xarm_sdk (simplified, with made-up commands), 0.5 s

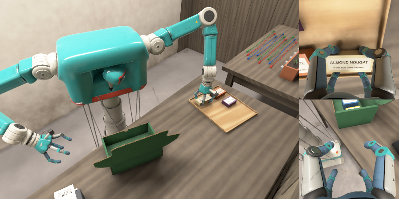R 297 -295 871, 18 69 -71, 57 -65 -49, 91, tips 0 -52 123, 53 0 123, 0 53 123, -53 0 123. L 203 547 804, 1 1 -100, 77 -64 0, 62, tips 0 39 123, 38 0 123, 0 -36 122, -35 0 122. Base. Camera 954 -121 1676, -69 27 -67, 38 92 -2
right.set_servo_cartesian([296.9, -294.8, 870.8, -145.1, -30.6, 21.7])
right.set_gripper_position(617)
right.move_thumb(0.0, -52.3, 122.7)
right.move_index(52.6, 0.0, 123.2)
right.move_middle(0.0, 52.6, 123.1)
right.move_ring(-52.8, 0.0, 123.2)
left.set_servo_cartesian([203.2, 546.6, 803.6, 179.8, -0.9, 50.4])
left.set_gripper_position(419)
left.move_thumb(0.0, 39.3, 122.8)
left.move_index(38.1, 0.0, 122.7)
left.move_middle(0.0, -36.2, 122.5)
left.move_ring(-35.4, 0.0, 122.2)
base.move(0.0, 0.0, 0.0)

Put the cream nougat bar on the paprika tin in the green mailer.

right.set_servo_cartesian([297.0, -295.1, 870.7, -145.1, -30.6, 21.7])
right.move_thumb(0.0, -52.5, 122.7)
right.move_index(53.1, 0.0, 123.2)
right.move_middle(0.0, 52.9, 123.0)
right.move_ring(-53.2, 0.0, 123.1)
left.set_servo_cartesian([209.5, 540.2, 891.1, 179.8, -1.1, 49.4])
left.set_gripper_position(321)
left.move_thumb(0.0, 24.5, 119.7)
left.move_index(14.1, -2.0, 115.7)
left.move_middle(0.0, -13.1, 115.1)
left.move_ring(-15.4, -2.0, 116.3)
